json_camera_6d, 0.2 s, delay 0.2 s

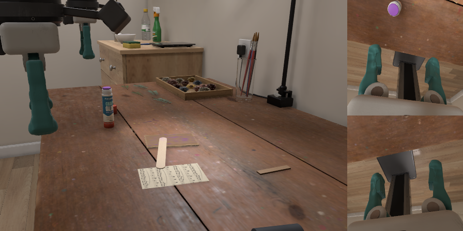R -143 -6 320, 0 95 31, 41 28 -87, 72. L -201 -148 686, -1 95 30, 37 28 -89, 72. Camera 270, 1 -95 -30
{"right": {"position": [-0.143, -0.006, 0.320], "rotation": [0.911, -0.124, 0.392, 0.412, 0.282, -0.867], "gripper": 0.072}, "left": {"position": [-0.201, -0.148, 0.686], "rotation": [0.930, -0.106, 0.351, 0.367, 0.283, -0.886], "gripper": 0.072}}

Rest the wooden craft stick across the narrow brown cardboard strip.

{"right": {"position": [-0.106, -0.013, 0.391], "rotation": [0.711, -0.257, 0.655, 0.703, 0.266, -0.659], "gripper": 0.072}, "left": {"position": [-0.201, -0.148, 0.686], "rotation": [0.930, -0.107, 0.351, 0.367, 0.282, -0.886], "gripper": 0.072}}
